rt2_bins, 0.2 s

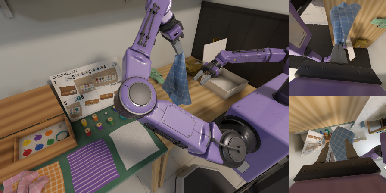R 444 -114 193, 0 88 -47, -100 -1 0, 44. L 433 103 447, -9 -52 -85, 99 -16 0, 2. Base. Camera 4 541 717, 64 -38 -67, -53 -85 -2

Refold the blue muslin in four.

0 127 128 129 131 128 128 136 128 127 128 129 127 151 249 128 128 128
